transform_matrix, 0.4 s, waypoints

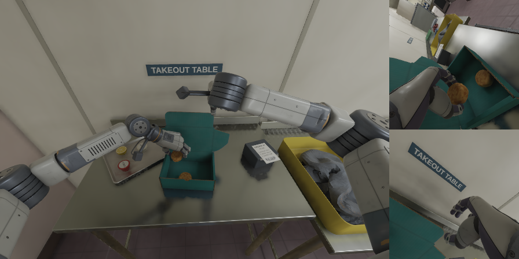R 610 -91 338, 42 -5 -91, 90 -9 42, 46, tips 15 16 124, 24 77 126, 7 77 125, -10 40 66, -22 39 60. L 567 54 124, 29 -8 -95, 13 99 -4, 47, tips 15 -16 124, 23 -77 125, 6 -77 125, -10 -42 57, -22 -41 52. Camera 135 -3 615, 77 -3 -64, -4 -100 0
right matrix: 0.104 0.903 0.417 0.610 0.995 -0.091 -0.050 -0.091 -0.007 0.420 -0.908 0.338; gripper: 0.046; thumb: 0.015 0.016 0.124; index: 0.024 0.077 0.126; middle: 0.007 0.077 0.125; ring: -0.010 0.040 0.066; little: -0.022 0.039 0.060
left matrix: -0.947 0.129 0.294 0.567 0.111 0.991 -0.079 0.054 -0.302 -0.042 -0.953 0.124; gripper: 0.047; thumb: 0.015 -0.016 0.124; index: 0.023 -0.077 0.125; middle: 0.006 -0.077 0.125; ring: -0.010 -0.042 0.057; little: -0.022 -0.041 0.052

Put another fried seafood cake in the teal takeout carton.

right matrix: 0.103 0.903 0.417 0.610 0.995 -0.091 -0.049 -0.091 -0.006 0.420 -0.908 0.338; index: 0.024 0.077 0.125; ring: -0.010 0.040 0.065; little: -0.021 0.039 0.059
left matrix: -0.949 0.179 0.259 0.572 0.172 0.984 -0.048 -0.015 -0.263 -0.001 -0.965 0.116; gripper: 0.031; thumb: 0.015 -0.023 0.123; index: 0.023 -0.074 0.125; middle: 0.006 -0.073 0.124; ring: -0.010 -0.041 0.058; little: -0.021 -0.040 0.053
